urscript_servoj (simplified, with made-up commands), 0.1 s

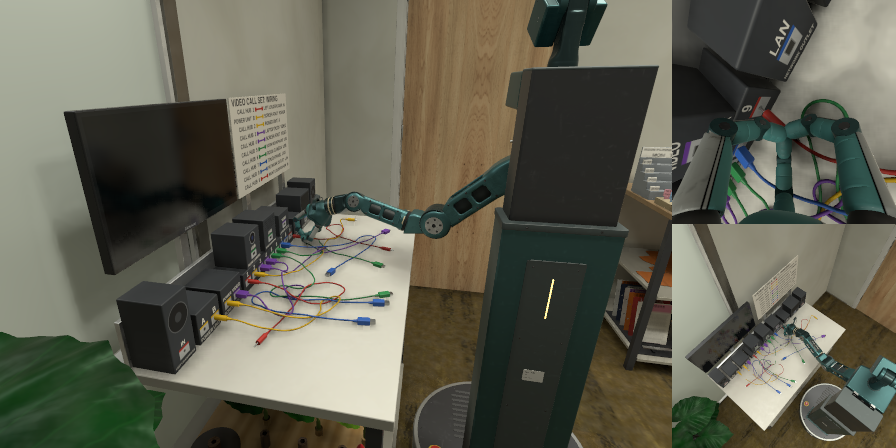R joints -79 40 64 20 -29 160, 186 693 28, 2 60 -80, -2 -80 -60, 0, tips 0 -6 134, 9 5 138, -8 5 138. Torso joints 547. Base. Camera -982 287 535, 91 22 -35, 23 -97 -1
servoj([-1.3714, 0.6920, 1.1230, 0.3513, -0.4997, 2.7922])
rq_move(254)
set_thumb([0.000, -0.006, 0.134])
set_index([0.009, 0.005, 0.138])
set_middle([-0.008, 0.005, 0.138])
set_torso([0.547])
set_base([0.000, 0.000, 0.0000])

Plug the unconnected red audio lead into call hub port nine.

servoj([-1.3705, 0.7044, 1.1002, 0.3598, -0.4898, 2.7829])
rq_move(255)
set_thumb([0.000, 0.003, 0.127])
set_index([-0.009, -0.005, 0.122])
set_middle([0.011, -0.006, 0.121])
